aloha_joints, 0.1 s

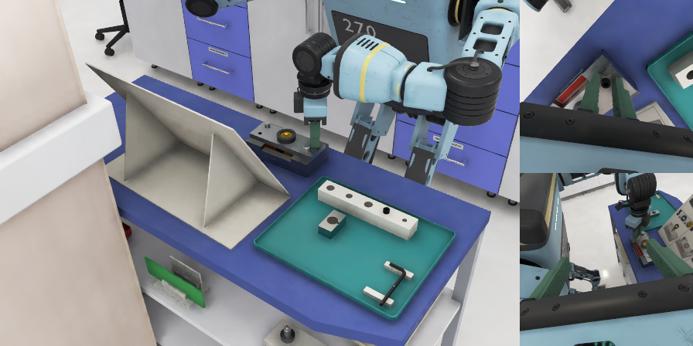R joints 55 60 21 136 -44 86 -12, 261 -233 350, 8 88 -46, 100 -8 3, 110. L joints 107 21 -89 108 -93 90 -146, 410 34 67, 0 0 -100, 80 60 0, 19. Torso joints 456. Base. Camera 1271 663 839, -57 -53 -63, -65 76 -6
[1.865, 0.359, -1.558, 1.888, -1.628, 1.576, -2.540, 0.17, 0.951, 1.048, 0.368, 2.365, -0.765, 1.508, -0.202, 1.00, 0.456, 0.000, 0.000, 0.000]

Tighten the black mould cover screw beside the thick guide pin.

[1.867, 0.360, -1.560, 1.891, -1.635, 1.573, -2.642, 0.24, 0.951, 1.048, 0.370, 2.366, -0.764, 1.508, -0.201, 1.00, 0.456, 0.000, 0.000, 0.000]
